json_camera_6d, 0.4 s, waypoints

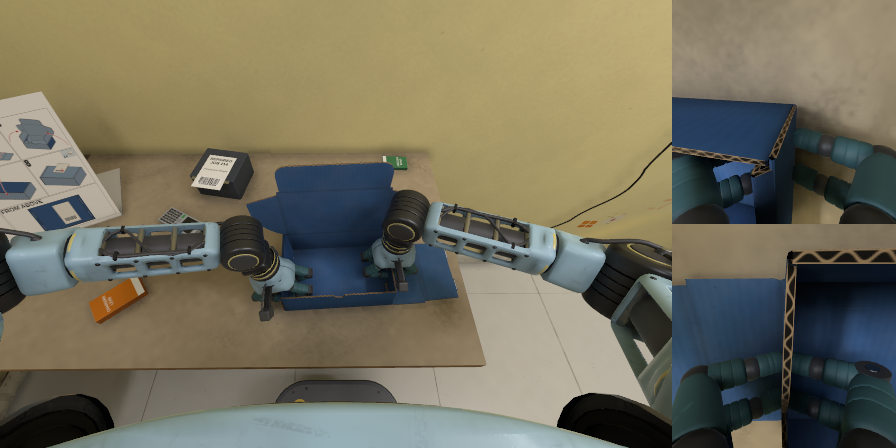R 117 109 649, 0 55 83, -100 5 -3, 0, tips 19 -6 107, 19 7 107, -19 7 106, -19 -6 106. L -102 150 615, 20 54 82, -98 15 13, 11, tips 19 14 107, 19 -14 108, -19 -13 108, -19 14 108. Base. Head 0 56. Camera 601, 0 -56 -83
{"right": {"position": [0.117, 0.109, 0.649], "rotation": [0.062, 0.832, -0.552, -0.998, 0.051, -0.034], "gripper": 0.000, "thumb": [0.019, -0.006, 0.107], "index": [0.019, 0.007, 0.107], "middle": [-0.019, 0.007, 0.106], "ring": [-0.019, -0.006, 0.106]}, "left": {"position": [-0.102, 0.150, 0.615], "rotation": [0.055, 0.827, -0.560, -0.979, 0.155, 0.132], "gripper": 0.011, "thumb": [0.019, 0.014, 0.107], "index": [0.019, -0.014, 0.108], "middle": [-0.019, -0.013, 0.108], "ring": [-0.019, 0.014, 0.108]}, "base": [0.000, 0.000, 0.000], "head": [-0.002, 0.976]}

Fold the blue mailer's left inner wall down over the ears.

{"right": {"position": [0.118, 0.112, 0.654], "rotation": [0.061, 0.831, -0.554, -0.998, 0.050, -0.034], "gripper": 0.014, "thumb": [0.019, -0.018, 0.107], "index": [0.019, 0.018, 0.107], "middle": [-0.019, 0.019, 0.107], "ring": [-0.019, -0.018, 0.107]}, "left": {"position": [-0.101, 0.150, 0.616], "rotation": [0.055, 0.827, -0.559, -0.979, 0.155, 0.132], "gripper": 0.011, "thumb": [0.019, 0.014, 0.107], "index": [0.019, -0.013, 0.108], "middle": [-0.019, -0.013, 0.108], "ring": [-0.019, 0.013, 0.107]}, "base": [0.000, 0.000, 0.000], "head": [-0.003, 0.976]}
